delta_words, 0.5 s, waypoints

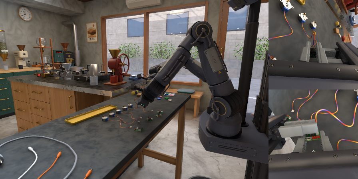R 59 274 929, -35 75 -57, -25 51 82, 31. L 34 264 927, -27 50 82, 36 -74 57, 14. Camera 349, 0 21 98, 100 0 0

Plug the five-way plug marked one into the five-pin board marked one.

R left 3 up 3 away 2 tipleft 1 close 10 L right 4 down 5 away 2 cw 1 tipright 1 close 5
